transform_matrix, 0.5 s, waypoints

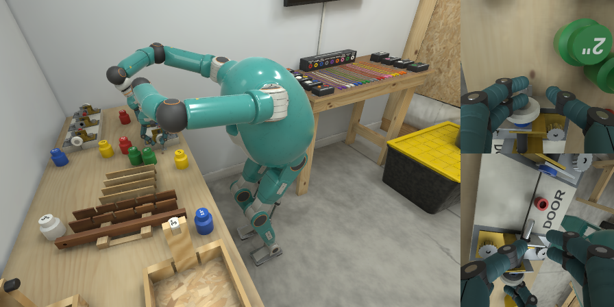R 445 -176 968, -40 3 -92, -86 -36 36, 22, tips 0 -20 146, 12 18 147, -12 19 147. L 460 -52 925, 0 0 -100, 100 -3 0, 20, tips 0 19 146, 12 -18 147, -12 -18 147. Base. Camera 467 878 1443, -27 -77 -57, -92 38 -7
right matrix: 0.322 -0.860 -0.396 0.445 -0.931 -0.364 0.034 -0.176 -0.174 0.357 -0.918 0.968; gripper: 0.022; thumb: 0.000 -0.020 0.146; index: 0.012 0.018 0.147; middle: -0.012 0.019 0.147
left matrix: 0.033 0.999 0.003 0.460 0.999 -0.033 -0.002 -0.052 -0.002 0.003 -1.000 0.925; gripper: 0.020; thumb: 0.000 0.019 0.146; index: 0.012 -0.018 0.147; middle: -0.012 -0.018 0.147
base: 0.000 0.000 0.000

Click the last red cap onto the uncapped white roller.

right matrix: -0.129 -0.991 -0.025 0.426 -0.986 0.125 0.114 -0.217 -0.110 0.039 -0.993 0.980; gripper: 0.027; thumb: 0.000 -0.023 0.146; index: 0.012 0.021 0.147; middle: -0.012 0.021 0.147
left matrix: 0.033 0.999 0.003 0.459 0.999 -0.033 -0.002 -0.052 -0.002 0.003 -1.000 0.925
